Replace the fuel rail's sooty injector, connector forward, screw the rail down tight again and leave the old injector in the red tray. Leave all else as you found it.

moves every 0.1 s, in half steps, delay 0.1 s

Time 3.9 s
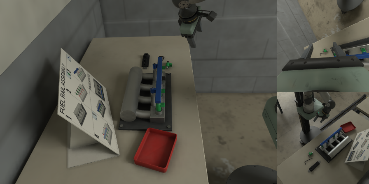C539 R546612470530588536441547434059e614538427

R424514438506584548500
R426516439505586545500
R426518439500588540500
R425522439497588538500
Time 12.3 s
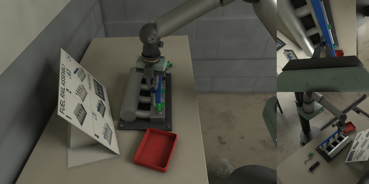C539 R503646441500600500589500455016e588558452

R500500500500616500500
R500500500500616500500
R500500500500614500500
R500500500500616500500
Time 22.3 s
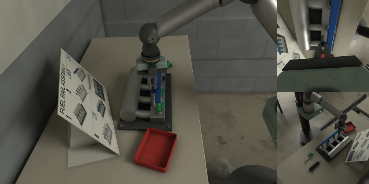C539 R503646441500600500598500517008e588560456

R503500501500384500500e499526538
R503500501499386498500
R501500502499386498500
R500500500500392500510
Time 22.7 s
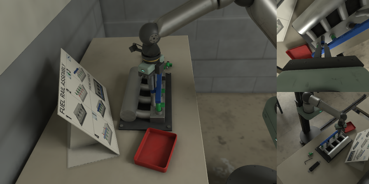C539 R503646441500600500549500587008e588565464

R500500500500434500508
R500500500500478500500
hold
R502500499500508500500
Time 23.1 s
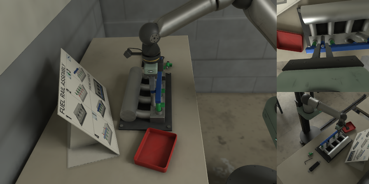C539 R503646441500600500510500600016e587568468

R502502499500550500500e500492491
R500500500500594500500
R500500500500612500500
R500498500500616500500
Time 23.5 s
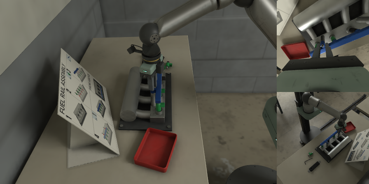C539 R503646441500600500564500577016e588565463

R500500500500616500500
R500500500500616500500
R500500500500616500500e501482470
R500498500500614500500
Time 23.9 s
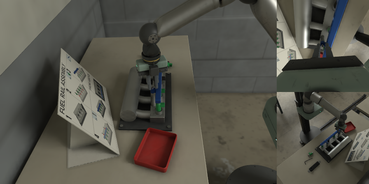C539 R503646441500600500600500509016e588560457

R498500501500614500500
R499500498500616500500
R500500500500616500500
R500500500500616500500e499490471
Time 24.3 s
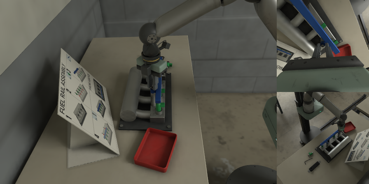C539 R503646441500600500570500429016e588557450

R500500500500616500500
R500500500500614500500
R500500500500614500500
R500498500500616500500
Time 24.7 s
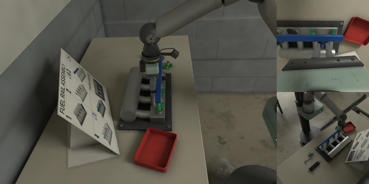C539 R503646441500600500489500401016e587555443

R500500500500616500500
R500500500500614500500e496496479
R500500500500614500500
R501500502500616500500
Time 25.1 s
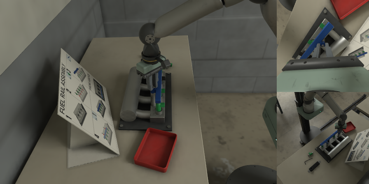C539 R503646441500600500416500446016e587553437

R499500498500616500500
R500500500500616500500
R500500500500614500500
R500500500500614500500
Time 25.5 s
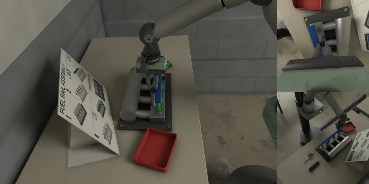C539 R503646441500600500405500532016e586553430

R500500500500616500500
R500500500500608500484e497500481
R500500500500566500500
hold
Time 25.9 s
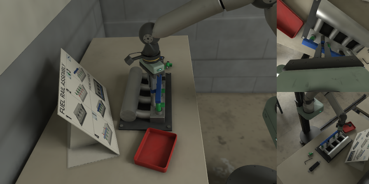C539 R503646441500600500458500591009e585553425

hold
hold
hold
R502502499500452500500
R502502499502402499500
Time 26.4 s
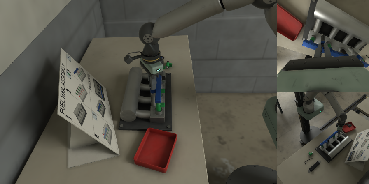C539 R503646441500600500461500592008e585553425

R502502499502386499500
R502502499500384500500
R502502499499382498500
R502502499499384498500e504504534
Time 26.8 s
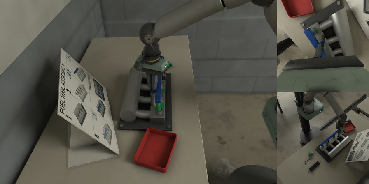C539 R503646441499600501407499536008e586552429

R502502499499384498500
R502502499499384498500
R504502498499384498500
R504502498499382498500
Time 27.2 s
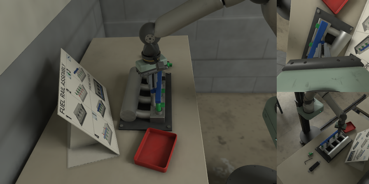C539 R503646441499600500413500450008e587553436

R504502498501384497500
R504502498501384497500e502508535
R504502500499384498500
R504502500499384498500
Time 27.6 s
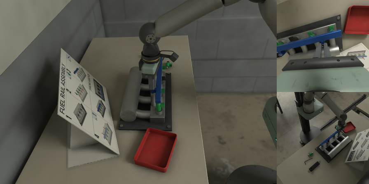C539 R503646441500600501485501401008e587554442

R504502500501384497500
R504502500501384497500
R504502500499382498500
R503502501499384498500e501516538
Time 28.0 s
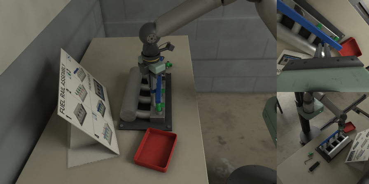C539 R503646441500600500567501426008e588556448

R503502501500384500500
R503502501500384500500
R503502501502384499500
R503502501502384499500e499526538
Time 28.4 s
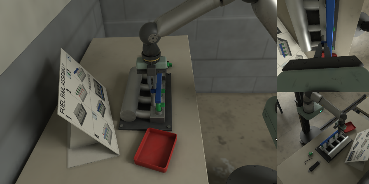C539 R503646441499600500600501506008e588559456

R503500501499384498500
R503500501499384498500
R501500502500384500500
R501500502500392500510
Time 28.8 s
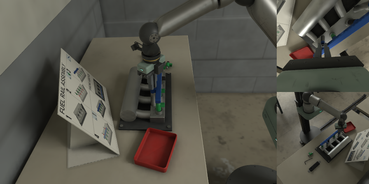C539 R503646441500600500558500581008e588565464

R500500500500434500508
hold
hold
R500500500499508498500
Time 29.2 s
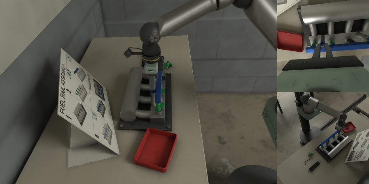C539 R503646441500600500510500599016e588568468

R500500500500550500500
R500502500500594500500e503480479
R502500499500612500500
R500500500500614500500
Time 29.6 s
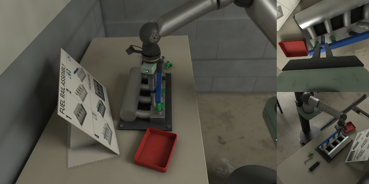C539 R503646441500600500546500589016e588566465

R500498500500616500500
R500500500500616500500
R500500500500616500500e501482470
R500500500500614500500
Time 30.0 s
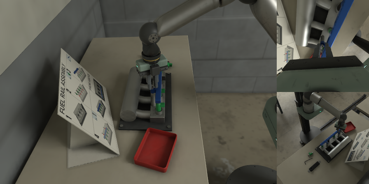C539 R503646441500600500598500520016e588560457

R499500503500614500500
R500498500500614500500
R499498498500616500500
R502500499500616500500
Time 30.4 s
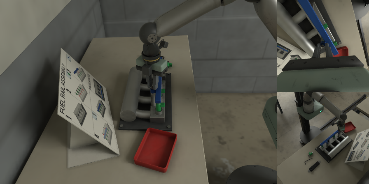C539 R503646441500600500578500437016e588557450

R500500500500616500500e498492474
R500500500500614500500
R500500500500614500500
R500500500500616500500
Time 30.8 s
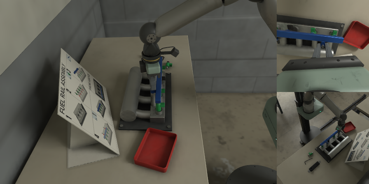C539 R503646441500600500500500400016e588554443

R500500500500616500500
R500500500500616500500
R500500500500616500500
R500500500500616500500e498498479
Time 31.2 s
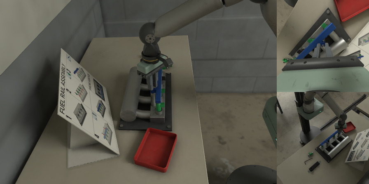C539 R503646441500600500422500438016e587553436

R500500500500614500500
R500500500500614500500
R499500498501614502500
R500500500501616502500
